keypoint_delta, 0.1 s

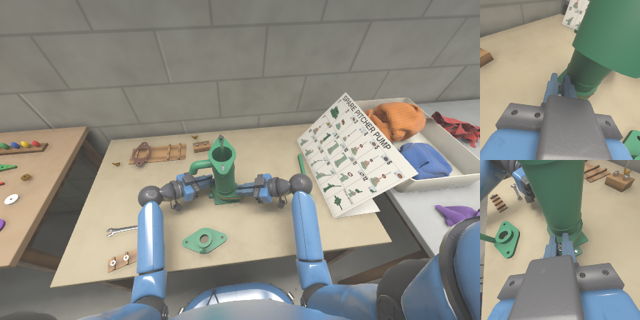R 2 643 375, -86 47 19, 21 0 98, 12. L -116 643 423, 78 34 52, 56 -1 -83, 12. Base. Camera 716, 0 78 63, 100 0 0

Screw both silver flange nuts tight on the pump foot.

R493501481511501551515501529 L490500520511501468529501456 B500500500
